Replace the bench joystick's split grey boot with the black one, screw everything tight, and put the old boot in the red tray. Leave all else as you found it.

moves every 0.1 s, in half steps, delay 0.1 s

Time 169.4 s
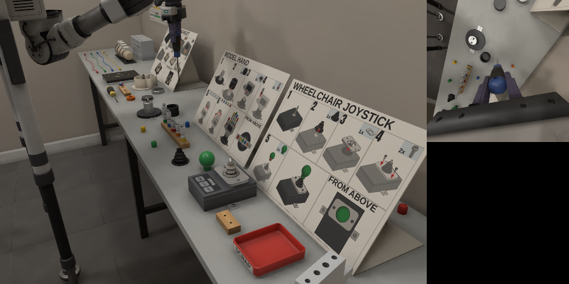C526 R456567617500600500540500591031e440519530

B483466500
B481462500
B479459500
B478457500
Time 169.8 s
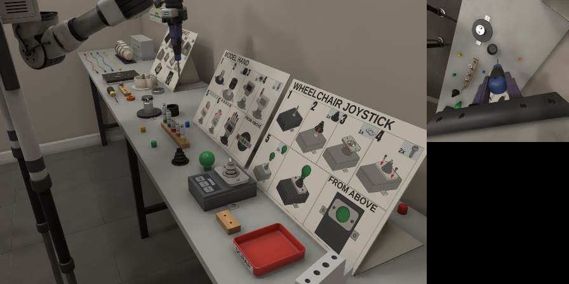C526 R458567601500600500540500591031e442519515

B477456500
B476454500
B476453500
B476453500
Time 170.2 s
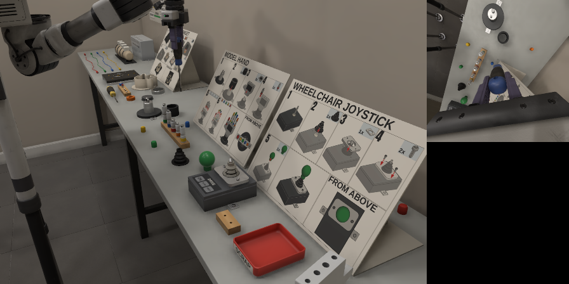C526 R461567581500600500540500591031e445520495

B476453500
B477454500
B477456500
B478458500
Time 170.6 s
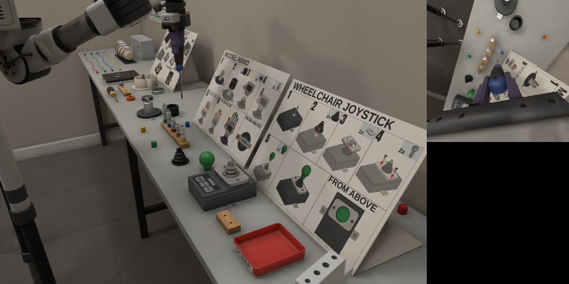C526 R465567560500600500540500591031e448520474

B479460500
B482463500
B483467500
B485471500
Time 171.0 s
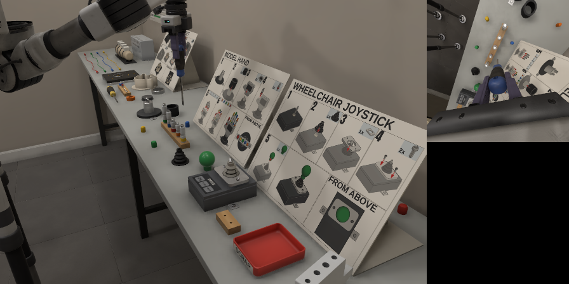C526 R467567543500600500540500591031e451520456

B487475500
B490479500
B492484500
B494489500
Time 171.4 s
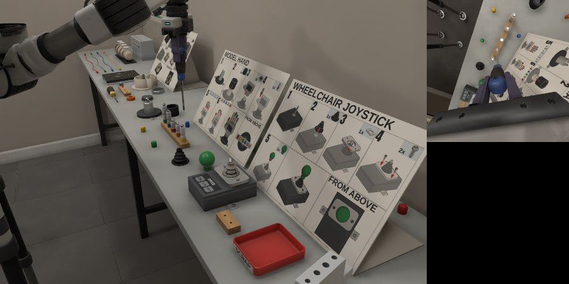C526 R469567532500600500540500591031e453520445

B497494500
hold
hold
hold
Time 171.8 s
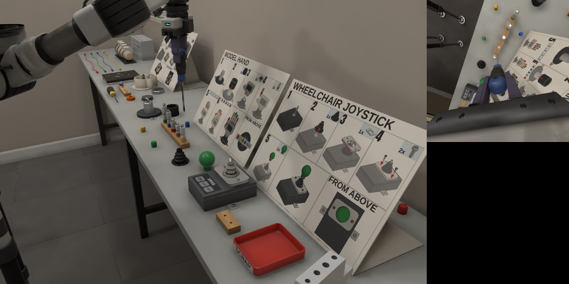C526 R469567530500600500540500591031e453520441

hold
hold
hold
R501500499500502500500
R508500485500510500500
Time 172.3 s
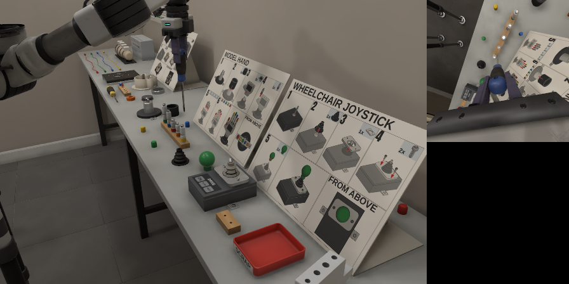C526 R469567530500600500540500591031e453520441

R515500468500522500500
R528502442500540500500
R539504419500556500500e487520434
R550504397500572500500e479522422
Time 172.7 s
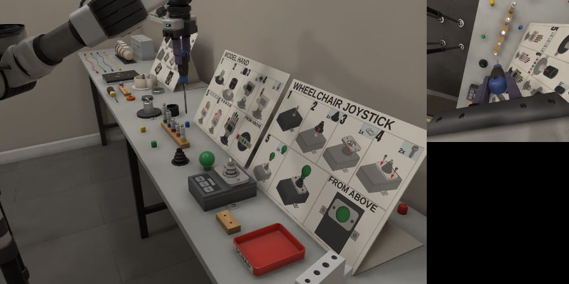C526 R472568524500600500553500585031e452519436

R556506386499580501500e469512418
R559504378499584501500e458496421
R559504378500584500500e454492429
R561506380499584499500e455492437
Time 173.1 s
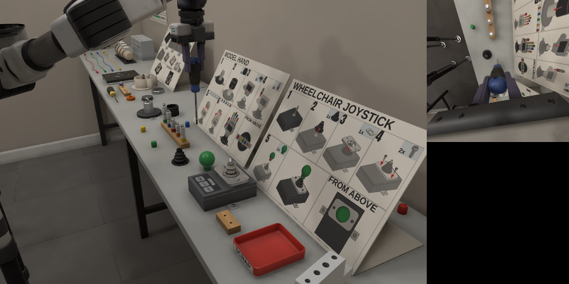C526 R483569502499600500589501546031e446522420

R560506381499586499500e458492445
R558506383500586500500e461492454
R554508387500584500500e467494462
R543526412500562500500e479504473
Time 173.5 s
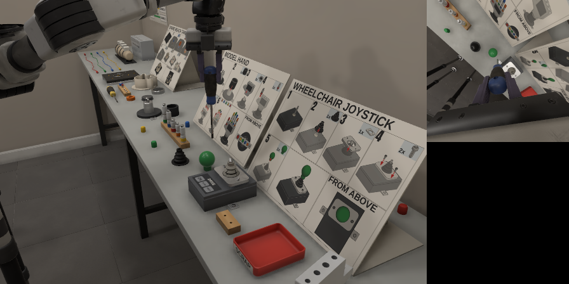C526 R495570478500600500599500487031e438521408

R528542442499536499500
R513548474499514499500
R505538491500506500500
R500522500
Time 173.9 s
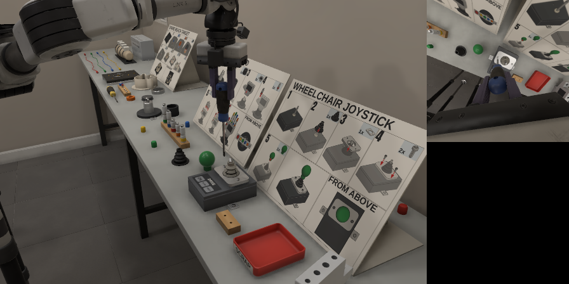C526 R502577464500600500591500457031e435523404

hold
hold
hold
hold
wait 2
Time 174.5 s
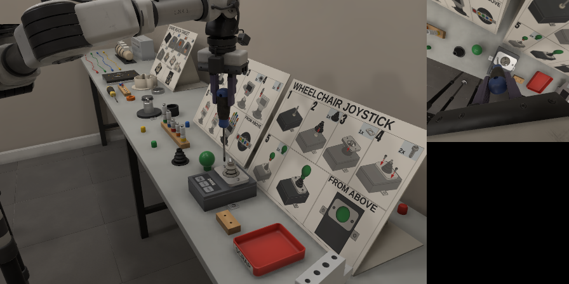C526 R502580464500600501590501457031e435524403

hold
R500506500499500499500
R500514503
R500516503
R499512501
R499510499
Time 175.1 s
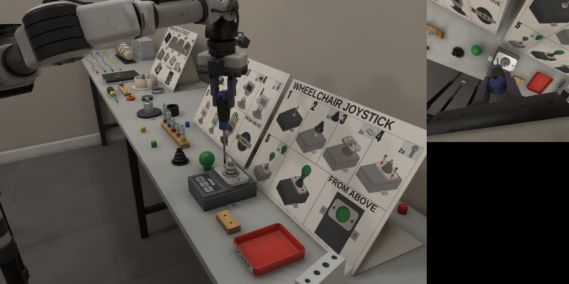C526 R502582465500600500590500457031e435525403

R500510497
R501510499
R500510500
hold
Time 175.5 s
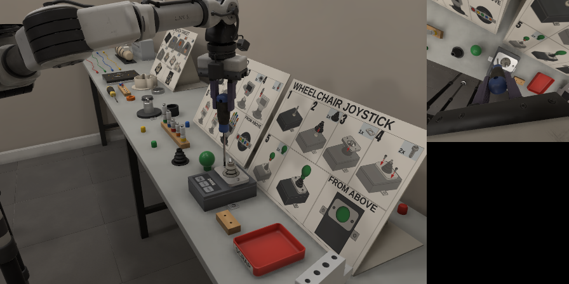C526 R502583465500600500590500457031e435526403

R500510500499492501500
R503510500499454501500e503508500
R501510499500412500500e506520497
R500510500500386500500e505526494
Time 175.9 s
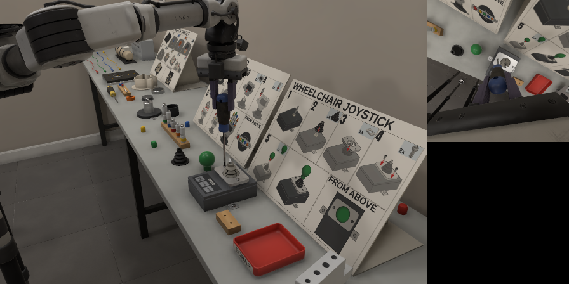C526 R502583465500600500595500467031e436526403

R500510500500380500500e507532493
R500510500500380500500e505528494
R501510499501380499500e505530494
R501508499501380499500e504526496
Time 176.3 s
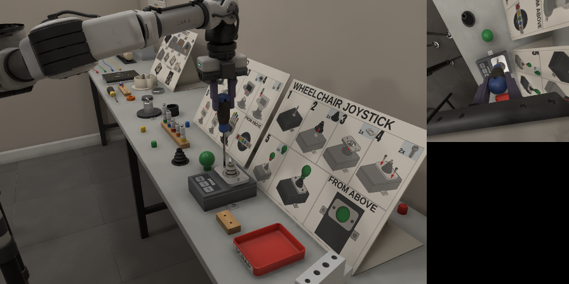C526 R502583465500600500589500545031e437531402

R500508500501380499500e504524496
R501508501500380497500e506524497
R501508501500380497500e506526497
R501508501501380499500e504522498
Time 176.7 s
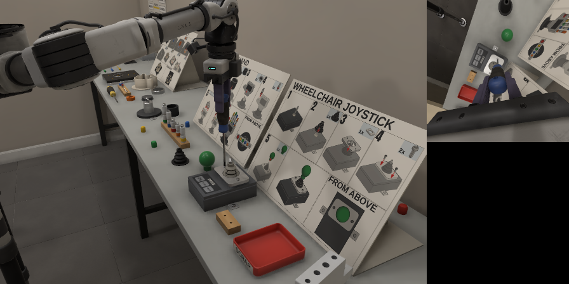C526 R502583465500600500528500596031e438536402

R500508500501380499500e501522496
R500508500501380499500e501522496
R500508500501380499500e501522496
R503508500501380499500e501518499
